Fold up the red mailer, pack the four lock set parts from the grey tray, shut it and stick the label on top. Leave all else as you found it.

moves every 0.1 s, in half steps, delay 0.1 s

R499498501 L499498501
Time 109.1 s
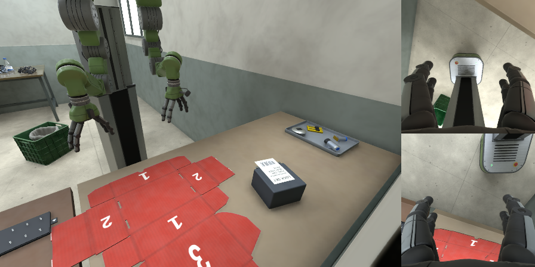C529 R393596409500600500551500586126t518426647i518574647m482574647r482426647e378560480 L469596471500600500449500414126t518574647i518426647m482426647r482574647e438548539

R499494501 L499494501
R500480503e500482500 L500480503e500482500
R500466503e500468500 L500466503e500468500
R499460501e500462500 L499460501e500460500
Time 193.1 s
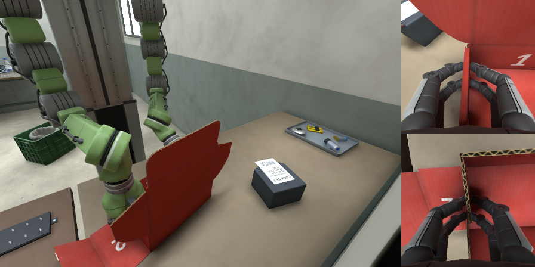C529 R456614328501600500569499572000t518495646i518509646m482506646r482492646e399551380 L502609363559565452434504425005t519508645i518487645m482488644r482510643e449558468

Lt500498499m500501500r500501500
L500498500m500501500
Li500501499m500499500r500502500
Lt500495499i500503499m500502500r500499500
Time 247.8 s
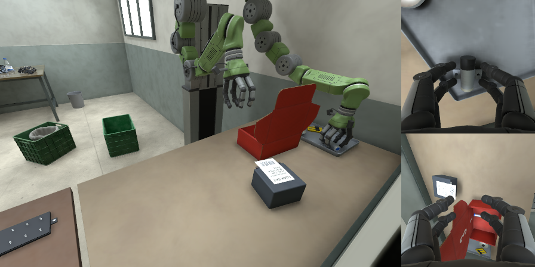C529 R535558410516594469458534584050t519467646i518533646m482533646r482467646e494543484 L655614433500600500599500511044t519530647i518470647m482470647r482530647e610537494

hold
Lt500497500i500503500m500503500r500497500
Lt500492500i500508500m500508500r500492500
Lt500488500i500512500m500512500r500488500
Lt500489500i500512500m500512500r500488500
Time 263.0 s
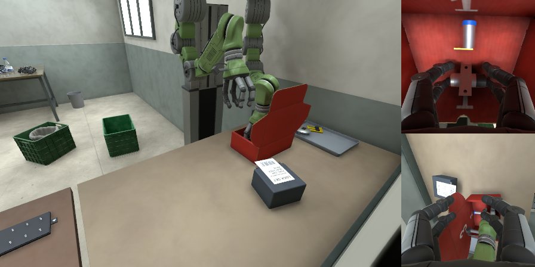C529 R535558410516594469458534584050t519467646i518533646m482533646r482467646e494544483 L567613437500600500416500445051t519534647i518466647m482459647r482542647e572549514

L500502503
hold
hold
L500500503t500506500i500494500m500539488r500460488
Lt500512500i500488500m500534491r500465491
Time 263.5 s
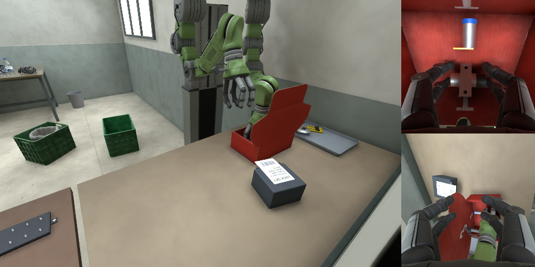C529 R535558409516594470458534584050t519467646i518533646m482533646r482467646e494544483 L567614437500600500416500445052t519534647i518466647m482459647r482542647e572549514

L500502503t500515500i500485500m500530493r500470493
Lm500528494r500471494
Lm500527494r500473494
Lm500526495r500474495
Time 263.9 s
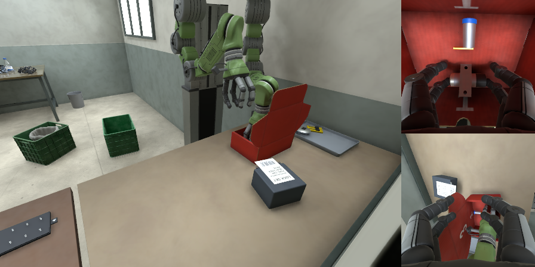C529 R535558409516594469458534584050t519467646i518533646m482533646r482467646e494544483 L567614437500600500416500445082t519549647i518451647m482458647r482542647e572549514

Lm500524495r500475495
L500498503m500523495r500477495
L500488503m500521496r500478496
L500474503m500520496r500479496
L500452500m500519497r500481497
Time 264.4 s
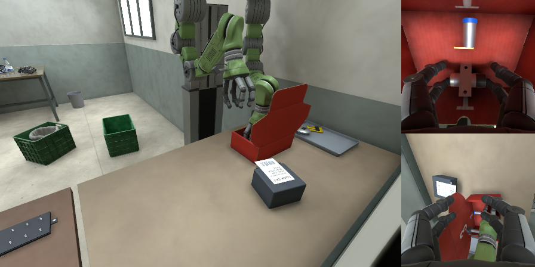C529 R535558409516594470458534584050t519467646i518533646m482533646r482467646e494544483 L567613437500600500416500445083t519550647i518451647m482458647r482542647e572549515

L501436501m500517497r500482497
L500418503m500516497r500484497
L504410507500498500500m500515498r500485498
L527416518500492500500m500514498r500487498
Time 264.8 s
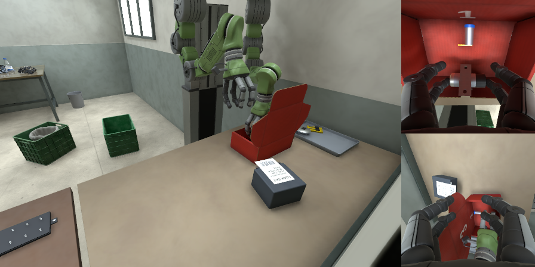C529 R535558409516594470458534584050t519467646i518533646m482533646r482467646e494544483 L567597438500600499416499445083t519550647i518451647m482458646r482542647e572545515

L554432534501482499500m500512499r500488499
L583460553503472500500m500511499r500489499
L604484565503466500500m500510499r500491499
L616500574503462500500m500493501r500505500
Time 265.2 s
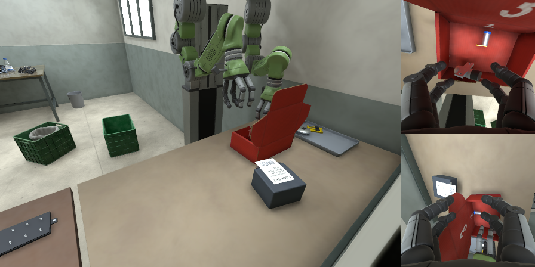C529 R535558409516594470458534584050t519467646i518533646m482533646r482467646e494544483 L580587445500600499425499434083t519550647i518451647m482466646r482534646e575542519

L617502572501462499500m500485501r500514501
L616504568501462499500m500485501r500515501
L616510563501462499500
L620522547501462499500r500505500
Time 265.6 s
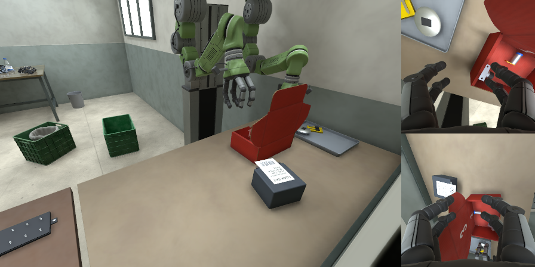C529 R535558410516594469458534584050t519467646i518533646m482533646r482467646e494544483 L607588461499600499449499414083t519550647i518451647m482452647r482547647e579543531

L623534530501462499500
L616540517501464499500
L602540509501470499500
L576530506500478497500
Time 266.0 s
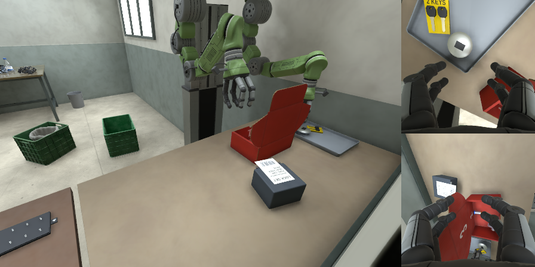C529 R535558409516594469458534584050t519467646i518533646m482533646r482467646e494544483 L630595465499600499471499404083t519550647i518451647m482451647r482549647e586546526

L548520506500484497500
L523510506
hold
hold
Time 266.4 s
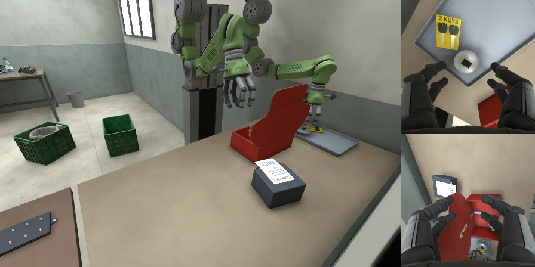C529 R535558410516594469458534584050t519467646i518533646m482533646r482467646e494544483 L637598466500600500478499402083t519550647i518451647m482451647r482549647e588546525

hold
L501520504t500497500i500502500m500502500r500498500
L503538506t500494500i500507500m500507500r500493500
L501546507t500498500i500502500m500502500r500498500
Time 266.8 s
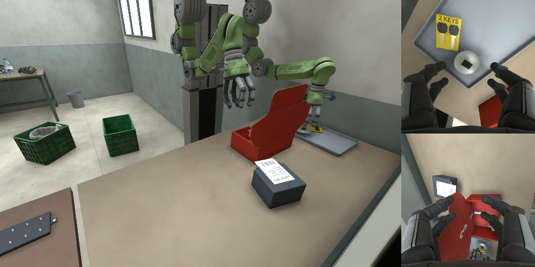C529 R535558410516594469458534584050t519467646i518533646m482533646r482467646e494544483 L637601466500600500478500402081t519548647i518452647m482452647r482548647e588547525

L500542506t500494500i500508500m500508500r500492500
L500538506t500502500i500498500m500498500r500502500
L500534503t500502500
L499530501
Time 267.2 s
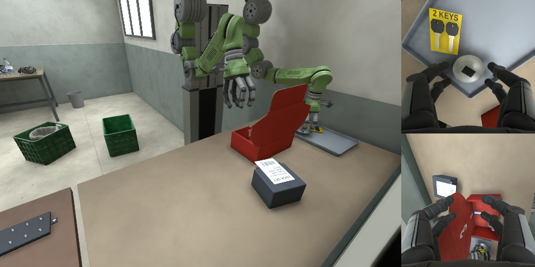C529 R535558410516594469458534584050t519467646i518533646m482533646r482467646e494544483 L638611467500600500478500402075t519546647i518455647m482455647r482545647e588550526

L499526501
L499516501
hold
hold
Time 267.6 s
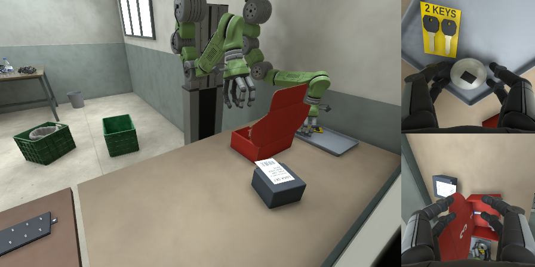C529 R535558410516594469458534584050t519467646i518533646m482533646r482467646e494544483 L638614467500600500478500402078t519547647i518453647m482454647r482546647e588551526

hold
Lt500494500i500506500m500505500r500495500
Lt500489500i500511500m500511500r500489500
Lt500488500i500512500m500511500r500488500
Lt500499500i500503500m500503500r500497500
Lt500492498i500513498m500513498r500487498
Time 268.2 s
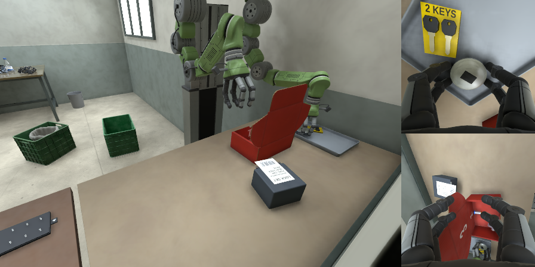C529 R535558410516594469458534584050t519467646i518533646m482533646r482467646e494544483 L638614467500600500478500402058t519537647i518463647m482462647r482538647e588551526

Lt500484496i500524494m500524494r500476494
Lt500478494i500531491m500531491r500469491
Lt500480495i500529492
Lm500528492
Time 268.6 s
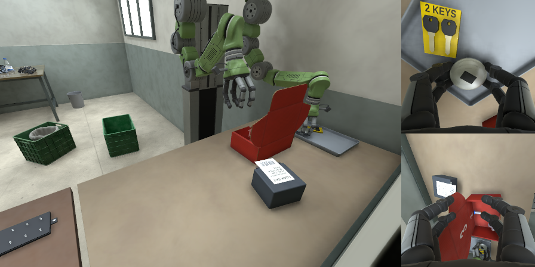C529 R535558410516594469458534584050t519467646i518533646m482533646r482467646e494544483 L638615467500600500478500402054t519535646i518465646m482465646r482536646e588551526

hold
hold
L499476501
L496454501t499486497i500519495m500517496r500483496
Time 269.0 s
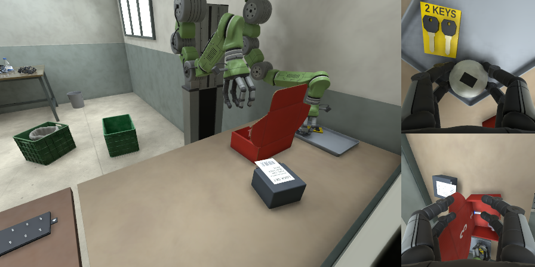C529 R535558410516594469458534584050t519467646i518533646m482533646r482467646e494544483 L638615467500600500478500402029t519524644i518479643m482481643r482520643e588551526

L489440503500498500500t499514505i500476507m500475508r500524508
L479438501500496500500t500519506i500468509m500467509r500533509
L482458501t500517504i500466506m500470506r500536506
L492484500t500507501i500483501m500485500
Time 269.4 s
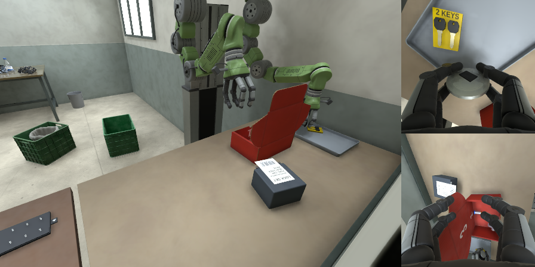C529 R535558410516594469458534584050t519467646i518533646m482533646r482467646e494544483 L635602467500600499480499402046t518530647i518469647m482468648r482532648e586548527

Lt500501500i500500499m500501499r500500499
L500500500500500500500i500507499m500506499r500491499
Li500508499r500489499
Lt500499500
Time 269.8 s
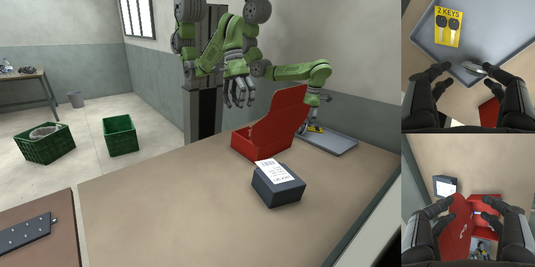C529 R535558409516594469458534584050t519467646i518533646m482533646r482467646e494544483 L635602466500600499480499402053t518533647i518464647m482465647r482537647e586548527

hold
hold
L503498497t500502500i500498500m500498500r500502500
L509500489t500508500i500492500m500492500r500508500
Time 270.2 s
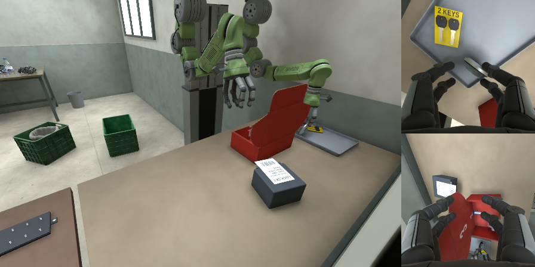C529 R535558410516594469458534584050t519467646i518533646m482533646r482467646e494544483 L635602467500600499480499402050t518533647i518467646m482467647r482533647e586548527

L510500484
L510498484
L509492486
L506484486
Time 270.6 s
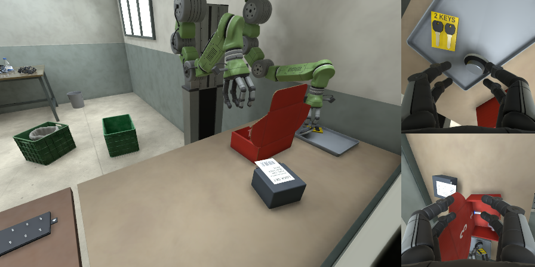C529 R535558409516594469458534584050t519467646i518533646m482533646r482467646e494544483 L637602464500600500480500402064t518540647i518460646m482460647r482540647e589548524

L501480487
L501478490
L501484496
hold
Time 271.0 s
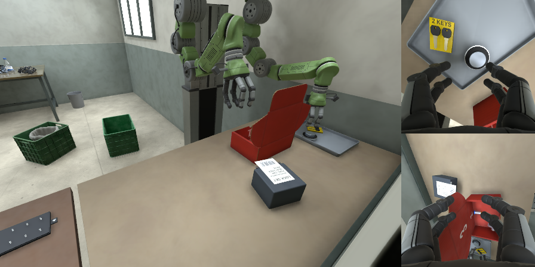C529 R535558410516594469458534584050t519467646i518533646m482533646r482467646e494544483 L638598461500600499480499402065t518541647i518459646m482459647r482541647e590546521

hold
L499500501
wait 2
L499502499500490500500t500494500i500506500m500506500r500494500
L500506494500480500500t500490500i500510500m500510500r500490500
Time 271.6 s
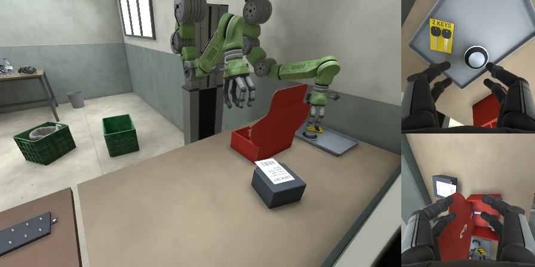C529 R535558410516594469458534584050t519467646i518533646m482533646r482467646e494544483 L638598460500600499481499402065t518540647i518459646m482459647r482541647e591546521

L501512490500466500500t500495499i500508499m500508499r500492499
L503516489500454500500t500499500i500501500m500501500r500499500
L503518486500446500500t500498500i500503500m500503500r500497500
L503518486500444500500t500491499i500510499m500510499r500490499
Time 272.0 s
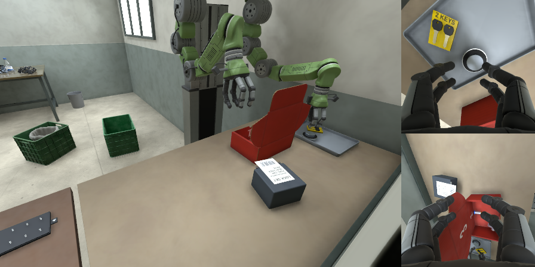C529 R535558410516594469458534584050t519467646i518533646m482533646r482467646e494544483 L639600458500600500503500400051t518534646i518467646m482467646r482533646e592547519

L503518486500444500500t500498500i500502500m500502500r500498500
L501518487500448500500t500495499i500507499m500507499r500493499
L501518490500460500500t500502501i500497501m500497501r500503501
L500520494499474499500
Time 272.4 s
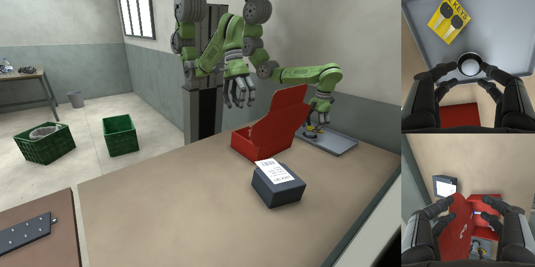C529 R535558410516594469458534584050t519467646i518533646m482533646r482467646e494544483 L639605455500600501545501411040t518528646i518473646m482473646r482527646e593548516

L500522497499488499500
L500524500t500501500
L499526501
L499524501
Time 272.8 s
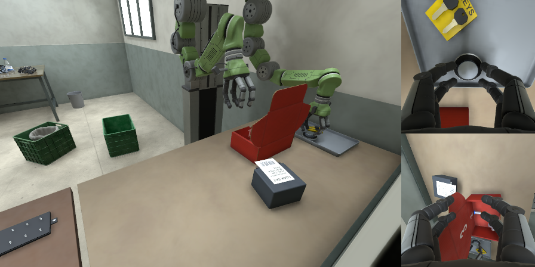C529 R535558410516594469458534584050t519467646i518533646m482533646r482467646e494544483 L640609454500600500552500415044t518530647i518470647m482470647r482530647e593549516

L499514501
hold
hold
L500500503t500494500i500506500m500506500r500494500
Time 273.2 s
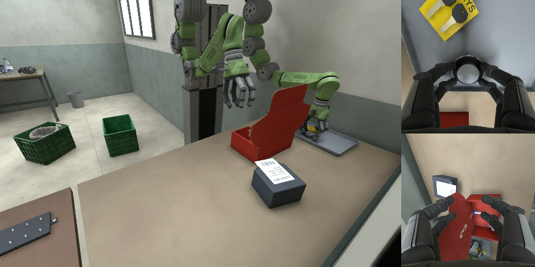C529 R535558410516594469458534584050t519467646i518533646m482533646r482467646e494544483 L640613454500600500552500415045t518530647i518469647m482469647r482530647e593550516

L501500504t500488500i500511500m500512500r500489500
L504500504t500487500i500505500m500513500r500495500
Lt500496498i500507498m500506498r500494498
Lt500489495i500517494m500517494r500484494
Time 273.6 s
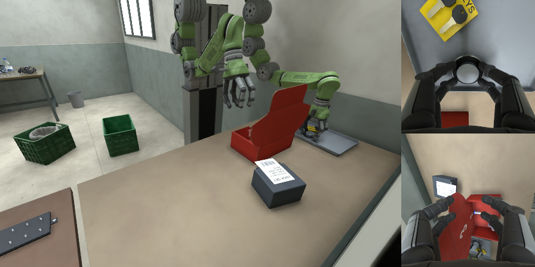C529 R535558409516594469458534584050t519467646i518533646m482533646r482467646e494544483 L640612454500600500552500415041t519526649i518469648m482471648r482528648e594550516

L501502504500500500500t500482492i500528490m500527489r500474490
Lt500480492i500530489m500529488r500471489
L500500503t499480493m500529489
Li500529490r500472490
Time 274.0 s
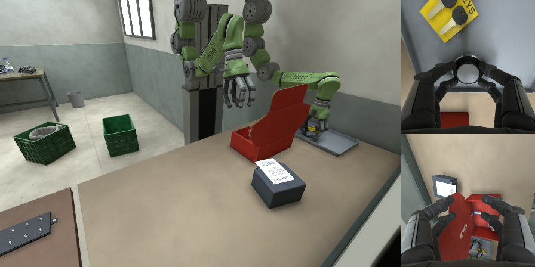C529 R535558410516594469458534584050t519467646i518533646m482533646r482467646e494544483 L640612454500600500552500415042t520527647i518470647m482472647r482529647e594550516

Lt499486495i500523493m500521493r500479493
Lt499496498i500510497m500508497r500492497
Lt499503499i500501499m500498499r500501499
Lt499504500i500499500m500497500r500502500
Lt499504500i500499500m500496500r500502500
Lt499502501
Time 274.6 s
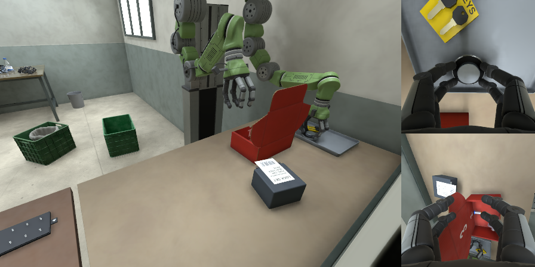C529 R535558410516594469458534584050t519467646i518533646m482533646r482467646e494544483 L640613454500600500552500415045t519531646i518470647m482470647r482530646e594550516

L499496501i500499500r500501500
L499494501m500499500
Lm500501500
Lm500501500
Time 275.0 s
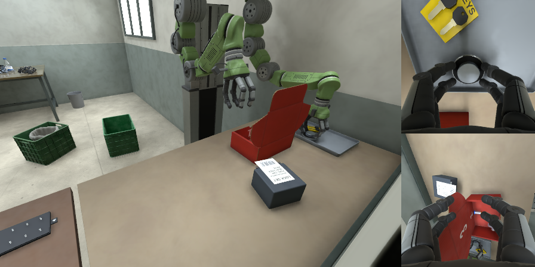C529 R535558410516594469458534584050t519467646i518533646m482533646r482467646e494544483 L640612454500600500552500415046t518531647i518469647m482468647r482531646e594550516

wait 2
Lt500494500i500506500m500505500r500495500
Lt500488500i500511500m500511500r500489500
Lt500487500i500512500m500512500r500488500
Lt500488500i500512500m500512500r500488500
Lt500497499i500504499m500503499r500497499
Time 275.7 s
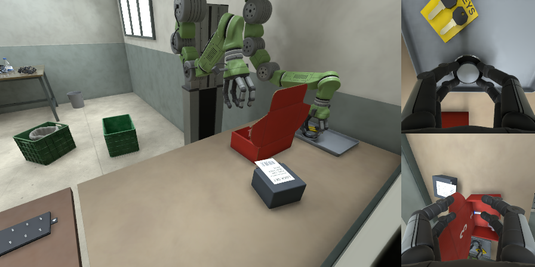C529 R535558410516594469458534584050t519467646i518533646m482533646r482467646e494544483 L640612454500600500552500415028t518521647i518477647m482478647r482522647e594550516

Lt500493496i500511495m500509496r500492496
Lt500488494i500518492m500517492r500485493
hold
Li500516494m500515494
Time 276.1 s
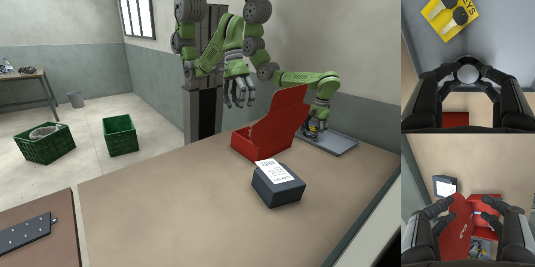C529 R535558410516594469458534584050t519467646i518533646m482533646r482467646e494544483 L640612454500600500552500415025t519520646i518479646m482480646r482520646e594550516

Lm500514495
L499498501
L499500501
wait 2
L497482503t499489496i500515495m500512496r500488496
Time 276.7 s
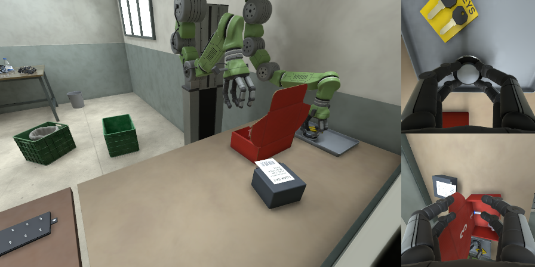C529 R535558410516594469458534584050t519467646i518533646m482533646r482467646e494544483 L640612454500600500552500415025t519520646i518479646m482480645r482520645e594550516

L496462504t499490496i500514495m500511496
L487450507m500512496
L473448513t499491497i500513496m500510497r500490497
L450444521t500489496i500514495m500512496r500488496
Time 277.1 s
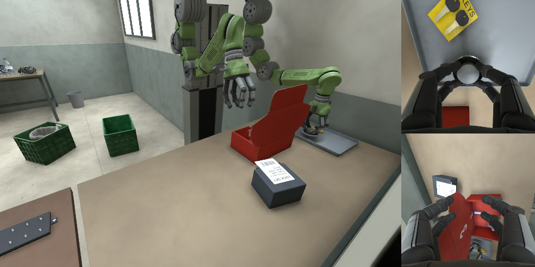C529 R535558409516594470458534584050t519467646i518533646m482533646r482467646e494544483 L639606455500600500552500415025t519520646i518479646m482480645r482520645e593549517

L432440528500498500500t500488495i500516494m500514495r500486495
L421440531t500487495i500518493m500516494r500484494
L415444525t499487495
L409456503
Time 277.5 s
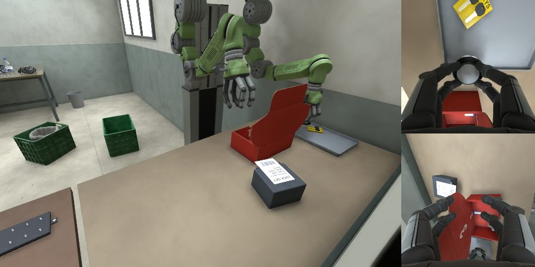C529 R535558410516594470458534584050t519467646i518533646m482533646r482467646e494544483 L627594460501600499553499415024t519520646i518479646m482481645r482519645e586548524

L404472477
L400486453503498503500t499488495i501518493m501515495r501486495
L401496440
L403498433
